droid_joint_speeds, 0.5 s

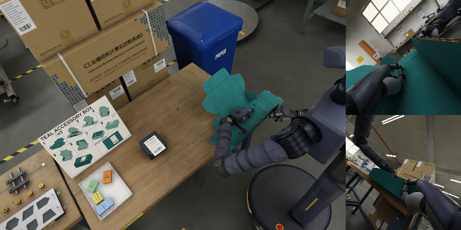R joints -35 13 -6 109 124 -43 -117, 321 -73 801, 53 66 -54, 39 37 84, 0, tips 33 78 94, 30 102 124, 6 40 64, -10 38 59, -22 38 54. L joints 34 38 -65 93 105 -34 -69, 444 13 782, 7 -44 -89, -12 89 -45, 0, tips 32 -81 90, 28 -111 121, 6 -40 64, -10 -37 58, -22 -37 54. Torso joints 701. Base. Camera -107 773 2047, 55 -28 -79, -60 -79 -14

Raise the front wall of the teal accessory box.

[0.09, 0.30, -0.20, 0.25, -0.57, 0.55, 0.58, 1.00, 0.000, 0.000, 0.000, -0.003, 0.014, -0.007, 0.000, 0.000, 0.000, 0.000, 0.000, 0.000, 0.000, 0.000, 0.000, 0.00, 0.01, 0.00, 0.01, 0.00, 0.00, 0.00, 1.00, 0.001, 0.007, 0.008, 0.000, 0.000, 0.000, 0.000, 0.000, 0.000, 0.000, 0.000, 0.000, 0.000, 0.000, 0.000, -0.001, 0.000, 0.000, 0.000]
